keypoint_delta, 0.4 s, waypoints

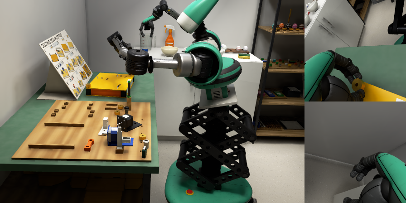R -25 326 1970, 0 100 0, -92 0 38, 40, tips 15 19 125, 23 74 126, 6 74 125, -10 40 66, -22 39 60. L -98 467 1560, -1 100 0, -75 0 -66, 17, tips 15 -31 123, 24 -63 125, 7 -63 125, -10 -42 56, -22 -42 50. Base. Camera 1378, 1 38 92, 100 -3 0

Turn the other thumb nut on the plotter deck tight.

R500501500504499499496499502t500500500i500500500m500500500r499500500l500500500 L502502500507500527495500470t500486495i499507498m500506498r500500500l500500500 B500500500
